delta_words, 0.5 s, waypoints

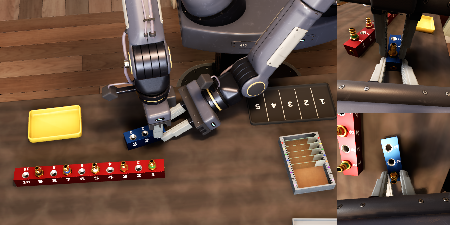R -62 1029 685, 0 100 0, -25 0 97, 25. L -48 1056 694, -86 41 -32, -35 0 94, 30. Camera 1074, -3 82 57, 100 3 0

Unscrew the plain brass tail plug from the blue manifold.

R right 0 cw 24 close 25 L right 0 close 30
